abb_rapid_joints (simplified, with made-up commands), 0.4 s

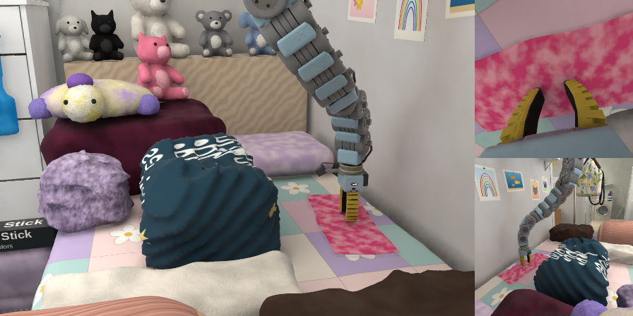R joints -73 2 18 11 42 -20 55, 434 197 16, 0 0 -100, 18 98 0, 41. Torso joints 305. Base. Camera -130 -946 578, 20 93 -30, 98 -21 -1
MoveAbsJ [-73.3,2.1,17.8,11.3,41.8,-20.1,55.1], v10, fine, tool0;
g_MoveTo 40.6;
Set_torso [305.1];
Set_base [0.0,0.0,0.0];

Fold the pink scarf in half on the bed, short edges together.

MoveAbsJ [-73.5,2.8,17.2,10.0,41.4,-19.3,52.9], v30, fine, tool0;
g_MoveTo 39.8;
